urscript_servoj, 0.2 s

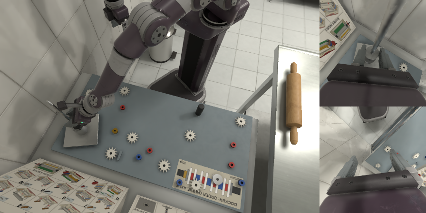R joints -26 13 27 114 0 26 26, 344 -51 282, 0 0 -100, 0 100 0, 94. L joints 1 69 24 47 96 24 60, 712 109 161, 63 -39 -67, -52 -85 0, 38. Torso joints 815. Base. Camera 593 533 849, -26 -33 -91, -80 61 1
servoj([-0.4546, 0.2236, 0.4643, 1.9944, -0.0032, 0.4587, 0.4572]) # right
rq_move(0) # right
servoj([0.0129, 1.1994, 0.4158, 0.8154, 1.6797, 0.4105, 1.0505]) # left
rq_move(151) # left
set_torso([0.815])
set_base([0.000, 0.000, 0.0000])

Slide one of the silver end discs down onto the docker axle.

servoj([0.0137, 1.2639, 0.4002, 0.7695, 1.6825, 0.4117, 1.0456]) # left
rq_move(110) # left
set_base([0.000, 0.000, -0.0003])
